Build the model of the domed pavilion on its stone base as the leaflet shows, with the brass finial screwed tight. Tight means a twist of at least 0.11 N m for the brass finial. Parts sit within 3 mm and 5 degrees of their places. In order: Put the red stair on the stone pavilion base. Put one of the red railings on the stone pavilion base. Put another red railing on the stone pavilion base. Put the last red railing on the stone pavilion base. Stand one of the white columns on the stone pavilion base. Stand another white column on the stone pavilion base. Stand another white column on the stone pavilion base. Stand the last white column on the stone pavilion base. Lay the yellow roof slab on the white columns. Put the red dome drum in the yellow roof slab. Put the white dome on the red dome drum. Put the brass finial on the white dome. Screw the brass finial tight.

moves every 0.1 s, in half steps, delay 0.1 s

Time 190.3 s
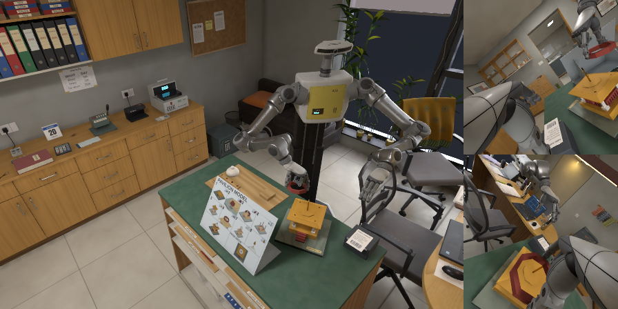C533 R573730521499600490590496457062t510498634i517603636m507549567r488547560e510712605 L651733505471591470562542566104t509510633i525388635m506387635r489387631e748701594

R543496442510500500500t499517501
R532508460506500500500t499518501
R521522475t499518502
R511542487500500500500t499517502
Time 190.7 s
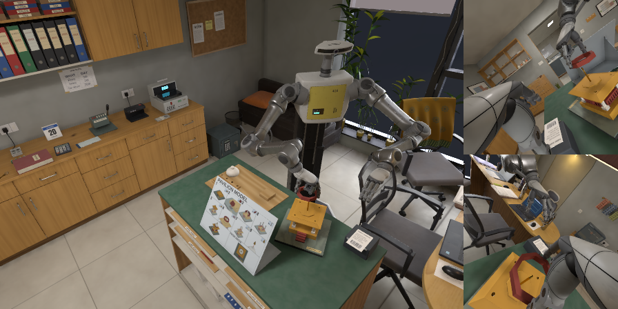C533 R581730508500600499590500456062t510498634i517603636m507549567r488547560e520708590 L651733505471591470562542566104t509510633i525388635m506387635r489387631e748701594

R504558496t499517501
R500570500t499518501
R500570502t499518501
R500558502t499517501
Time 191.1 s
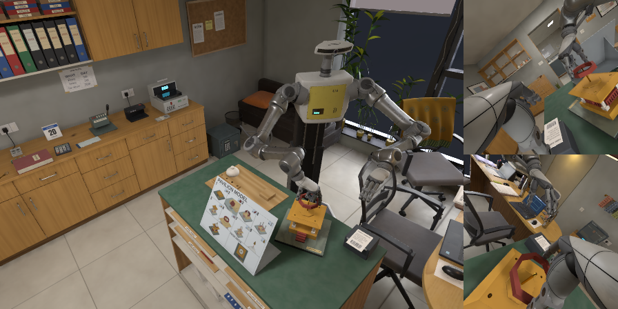C533 R583741506500600500590500456062t510498634i517603636m507549567r488547560e523712591 L651733505471591470562542566104t509510633i525388635m506387635r489387631e748701594

R502540504500502500500t499517501
R502522504t499517501
R500508504t499518501
Rt499518501
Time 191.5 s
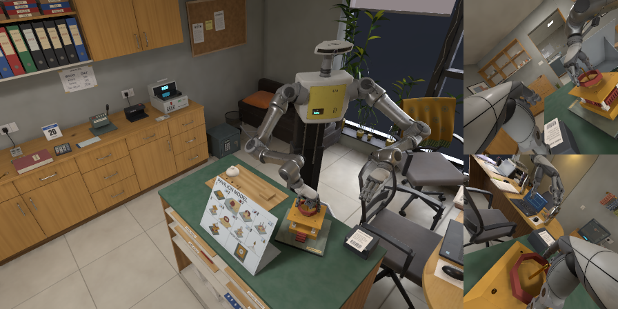C533 R583750506500600500589500455062t510498634i517602636m507549567r488547560e524716593 L651733505471591470562542566104t509510633i525388635m506387635r489387631e748701594

Rt499517501
Rt499517501
Rt499517501
Rt499518501
Rt499518502
Rt499517502
Rt499518501
Rt499518501
Rt499518501
R502500502t499517501
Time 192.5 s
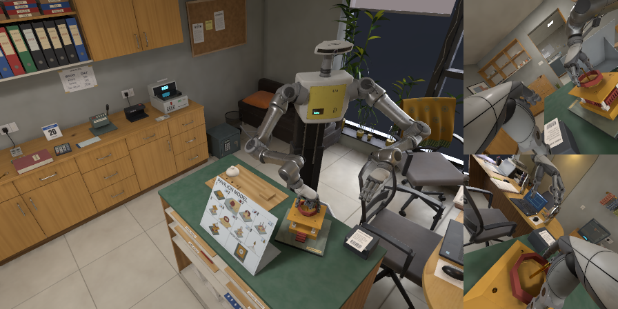C533 R583751506500600500589500455062t510498634i517603636m507549567r488547560e524716594 L651733505471591470562542566104t509510633i525388635m506387635r489387631e748701594

R502504502t499517501
R500506502502500500500t499517501
R500508502t499518501
R500506502502500498500t499518501
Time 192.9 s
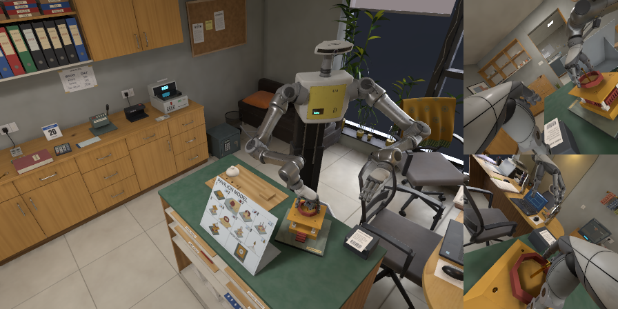C533 R583752506500600501589500455062t510498634i517602636m507549567r488547560e525716593 L651733505471591470562542566104t509510633i525388635m506387635r489387631e748701594

R500506502t499517501
R500502502t499517501
R502502504t499517501
R502502504t499518501
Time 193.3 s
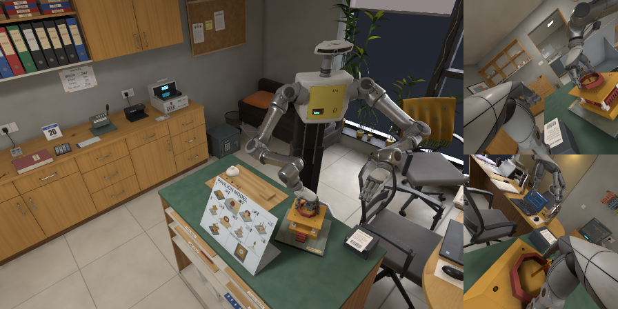C533 R583753506501600502589500455062t510498634i517602636m507549567r488547560e525717593 L651733505471591470562542566104t509510633i525388635m506387635r489387631e748701594

R500502502t499518501
R500502502t499518501
Rt499517501
Rt499517501
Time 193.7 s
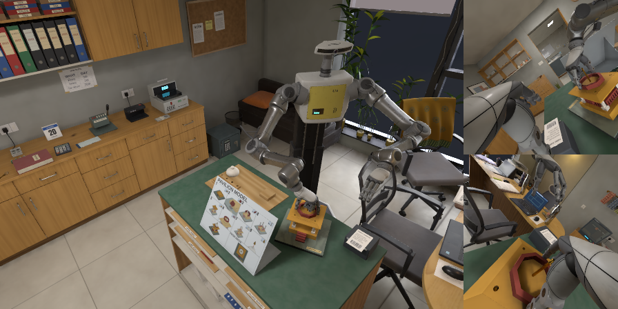C533 R583754506501600501589500455062t510498634i516602636m507549567r488547560e525717594 L651733505471591470562542566104t509510633i525388635m506387635r489387631e748701594

Rt499518502
Rt499518502
Rt499518501
Rt499518501i501484502
Rt499509501i500492501
Rt500499500i500499500
Ri499500500
Rt500499500i500501500
hold
Rt500499500i500501500
Rt499496500i500505500m500500501
Rt499495499i500506499m500499506r500498505
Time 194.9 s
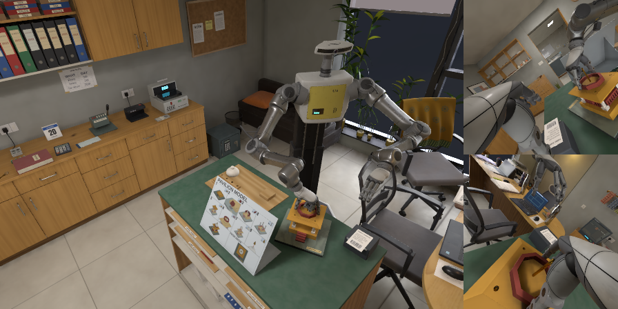C533 R583754506501600501589500455066t509495634i516605636m507549567r488547560e525717594 L651733505471591470562542566104t509510633i525388635m506387635r489387631e748701594

Ri500505499m500498508r500499505
Rm500498508r501499506
Ri500501500m500500506r501499506
Rm500500504
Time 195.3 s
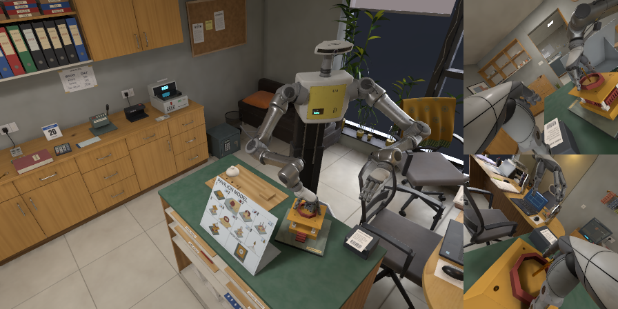C533 R583754506501600501589500455072t509491633i516612634m507546576r489545566e525717594 L651733505471591470562542566104t509510633i525388635m506387635r489387631e748701594

Rm500501503r500499504
Rr500499502
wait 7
R502496502
R502490502
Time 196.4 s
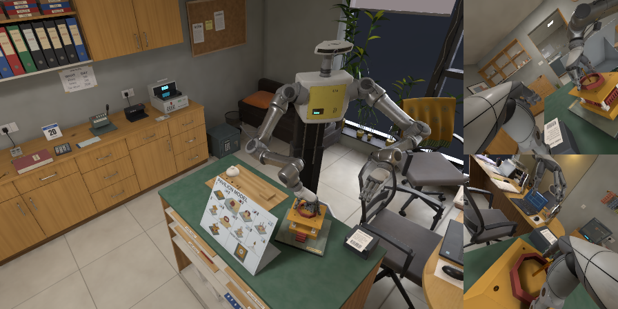C533 R583754506501600501589500455073t509490633i516611635m507547580r489543571e525717594 L651733505471591470562542566104t509510633i525388635m506387635r489387631e748701594

R500480502e508498492
R500472504
R500468506
R495472512
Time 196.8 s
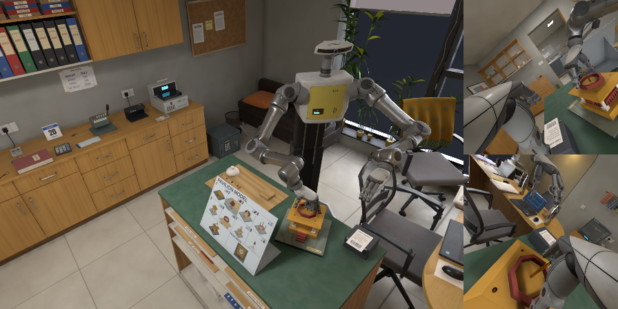C533 R583751506501600501589500455073t509490633i516611635m507547580r489543571e525717593 L651733505471591470562542566104t509510633i525388635m506387635r489387631e748701594

R485478521
R481486525
R483490523
R491492516
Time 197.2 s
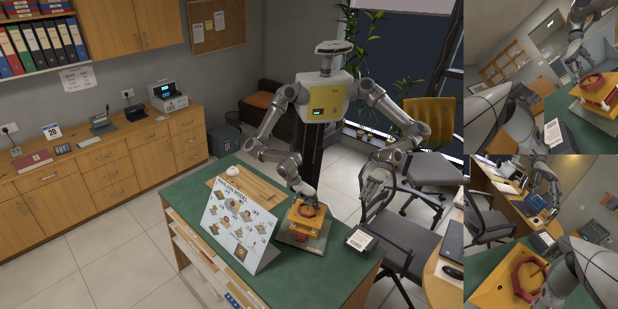C533 R580747509501600501589500455073t509490633i516611635m507547580r489543571e522716595 L651733505471591470562542566104t509510633i525388635m506387635r489387631e748701594

hold
R500498504
hold
hold
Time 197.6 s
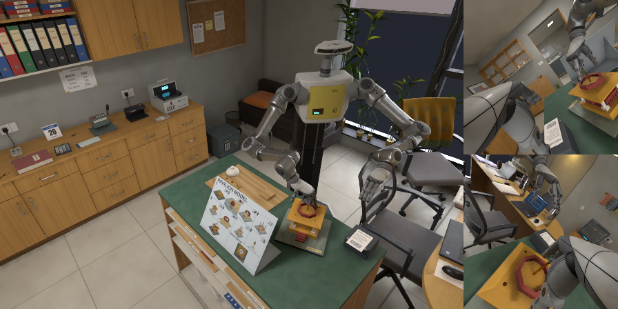C533 R579746511501600501589500455073t509490633i516611635m507547580r489543571e520716597 L651733505471591470562542566104t509510633i525388635m506387635r489387631e748701594

Rm499499501
hold
R500500504
hold
hold
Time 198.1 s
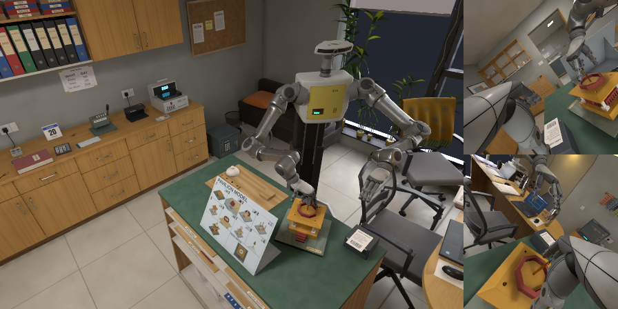C533 R579746511501600502589500455072t509490633i516611635m506547581r489543571e520716597 L651733505471591470562542566104t509510633i525388635m506387635r489387631e748701594

hold
R498482504t501506501i500496501m501500500
R496466508t502510501i500493501
R493454514498500500500t502512500i500491500
R485456527496500500500t502511500i500494499
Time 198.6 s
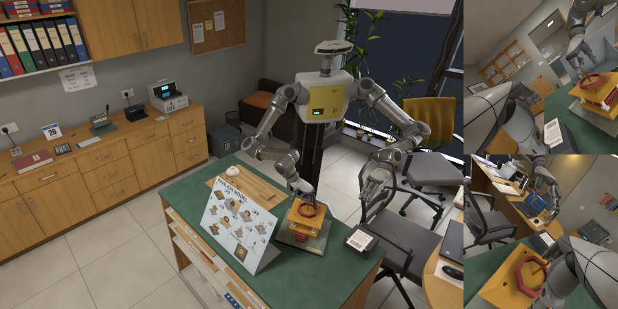C533 R578743511501600501589500455064t510496634i516605636m507547581r489543571e519715597 L651733505471591470562542566104t509510633i525388635m506387635r489387631e748701594

R472464541492500502500t502510500
R461474556488500503500t502510500i500495499
R451482570484500503500t502511500i500493500
R442488583484500503500t502511500i500490500
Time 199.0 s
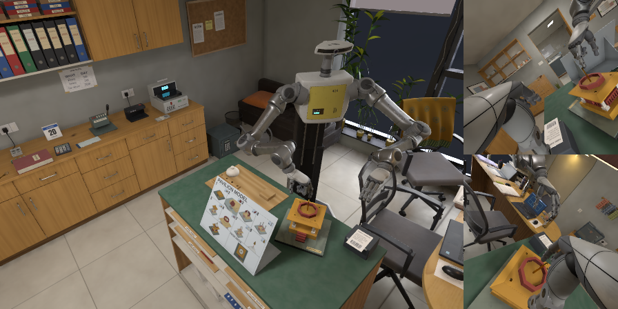C533 R573736519500600496589498455047t512509634i517598636m507547581r489543571e512713604 L651733505471591470562542566104t509510633i525388635m506387635r489387631e748701594

R436494591486500503500t502509500i500489500e445504603
R434498593488500503500t500502500i499489500e449500608
R432502593492500502500t500501500i500495500e451492608
R432504593498500502500i500496500e455482604
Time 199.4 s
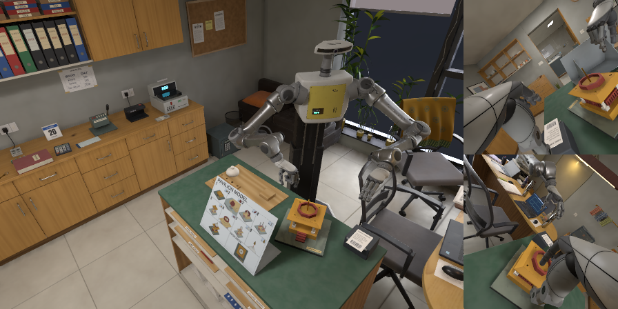C533 R561734536498599484589495455029t514520634i516584636m507547581r489543571e500714625 L651733505471591470562542566104t509510633i525388635m506387635r489387631e748701594

R432504591506500502500e461476598
R432504591510500502500t500498500
R432506589512500499500t500504500i500494499m500500498r500500499
R430508591512500499500t500501500i500499500m500500499r499500500
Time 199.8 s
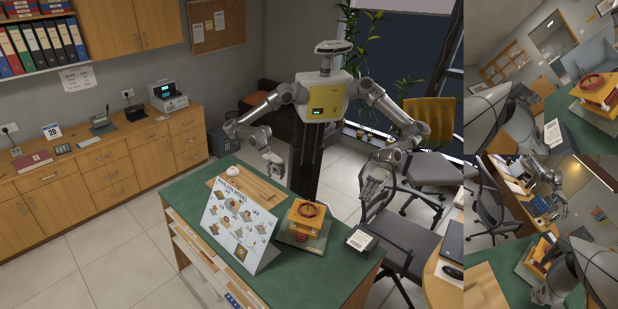C533 R547735554497599485589496455028t513519634i516581636m507547581r489543571e491710648 L651733505471591470562542566104t509510633i525388635m506387635r489387631e748701594

R432508591512500499500t500503500i500497500r499500500e484472593
R432508591510500502500t500500501i500502500r500500501e494478592
R432510591506502502500t500500501
R432512591504502502500i500502500
